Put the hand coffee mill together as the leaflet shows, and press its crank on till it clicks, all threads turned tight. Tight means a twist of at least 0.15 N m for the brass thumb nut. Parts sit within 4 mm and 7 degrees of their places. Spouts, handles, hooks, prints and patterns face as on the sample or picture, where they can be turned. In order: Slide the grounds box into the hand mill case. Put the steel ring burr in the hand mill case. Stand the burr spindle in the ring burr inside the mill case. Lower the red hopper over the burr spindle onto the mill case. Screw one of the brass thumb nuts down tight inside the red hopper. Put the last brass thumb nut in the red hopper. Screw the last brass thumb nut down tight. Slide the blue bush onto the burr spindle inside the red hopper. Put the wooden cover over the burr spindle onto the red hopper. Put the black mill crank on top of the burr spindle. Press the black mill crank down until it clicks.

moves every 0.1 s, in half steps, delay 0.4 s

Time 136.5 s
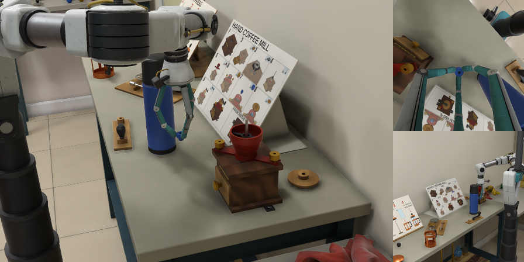C527 R483648540500600500454500589017t500487698i514508699m486508699e458559456

R595416431498494501500e490484492
R594416432
R594420432499494498500
R590432437
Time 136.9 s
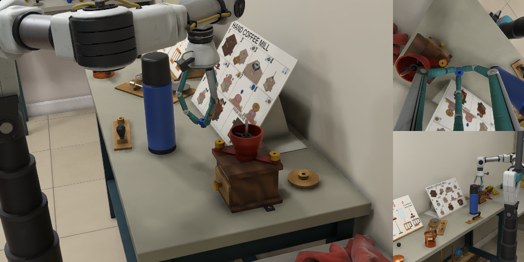C527 R497636530500600501452499588017t500487698i514508699m486508699e455558452

R566468451499496498500t500513496i479490492m521489491
R538504471
R514520488
R503514498
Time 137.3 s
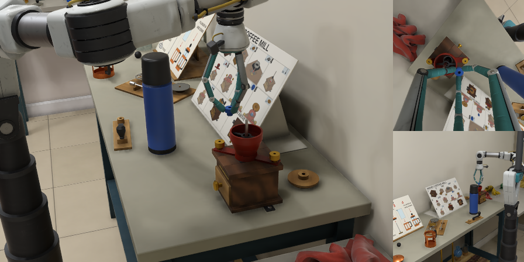C527 R513623519499600500449499586017t500487698i514508699m486508699e454556452

hold
hold
hold
hold
